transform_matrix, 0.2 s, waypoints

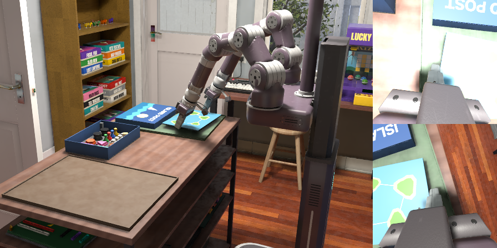R 491 -358 45, 45 -5 -89, -10 -100 0, 0. L 516 -64 44, 41 -3 -91, -9 -100 0, 0. Base. Camera -252 1666 738, 36 -87 -34, -92 -39 2
right matrix: 0.888 -0.098 0.449 0.491 -0.087 -0.995 -0.046 -0.358 0.451 0.002 -0.892 0.045; gripper: 0.000
left matrix: 0.908 -0.092 0.408 0.516 -0.086 -0.996 -0.034 -0.064 0.409 -0.004 -0.913 0.044; gripper: 0.000
base: 0.000 0.000 0.000

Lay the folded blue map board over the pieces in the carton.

right matrix: 0.888 -0.098 0.449 0.492 -0.086 -0.995 -0.046 -0.351 0.451 0.002 -0.892 0.044
left matrix: 0.908 -0.093 0.408 0.516 -0.087 -0.996 -0.035 -0.071 0.409 -0.004 -0.912 0.043
